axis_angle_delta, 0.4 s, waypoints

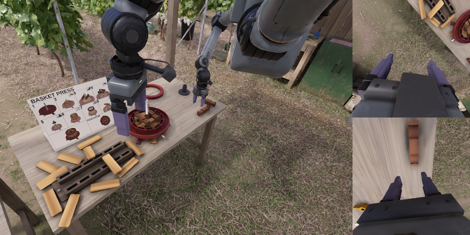R 187 -313 894, 0 0 -100, -91 42 0, 52. L 324 425 1305, 0 0 -100, 0 -100 0, 94. Base. Camera 156 756 1610, 13 -76 -63, -97 -23 8

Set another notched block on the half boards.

right position: -2.0 -2.0 -3.0; rotation: -0.01 0.02 -1.00 6.8
left position: 0.0 0.0 0.0; rotation: 0.98 0.21 0.07 0.1
base: 0.0 0.0 0.0
